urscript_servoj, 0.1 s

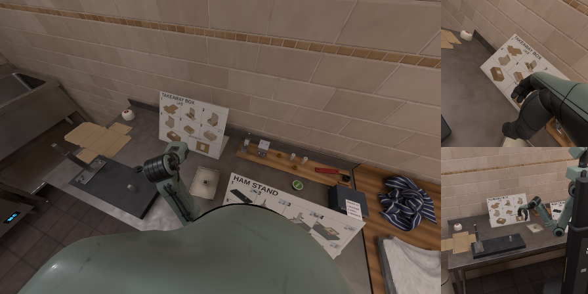R joints -64 9 140 -30 -108 23, 354 358 155, 13 8 -99, 92 36 15, 61, tips 19 16 148, 30 96 150, 8 96 150, -13 49 80. Torso joints 621. Base. Head 24 53. Camera 98 30 743, 55 24 -80, 41 -91 0
servoj([-1.1118, 0.1541, 2.4446, -0.5173, -1.8908, 0.3988])
rq_move(120)
set_thumb([0.019, 0.016, 0.148])
set_index([0.030, 0.096, 0.150])
set_middle([0.008, 0.096, 0.150])
set_ring([-0.013, 0.049, 0.080])
set_torso([0.621])
set_base([0.000, 0.000, 0.0000])
set_head([0.4184, 0.9251])

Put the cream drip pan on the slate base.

servoj([-1.0299, 0.1353, 2.3977, -0.5304, -1.9124, 0.3828])
set_base([0.000, 0.000, 0.0002])
